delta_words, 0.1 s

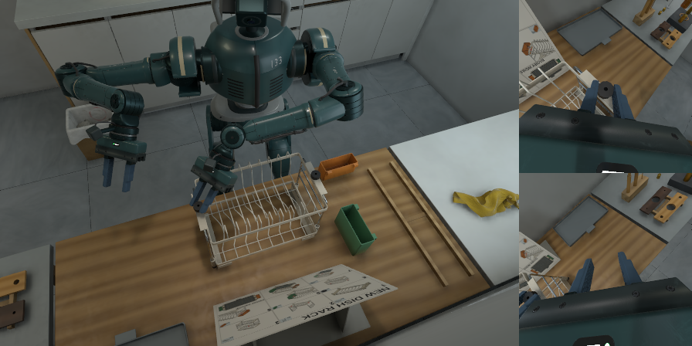R -348 694 439, -19 70 -69, -96 1 28, 44. L -142 750 413, -44 67 -60, -81 0 59, 25. Base. Camera 1000, 2 82 57, 100 -3 0

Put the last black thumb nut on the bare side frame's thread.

R right 0 tipaway 0 L down 5 tipaway 0 close 25 B500500500
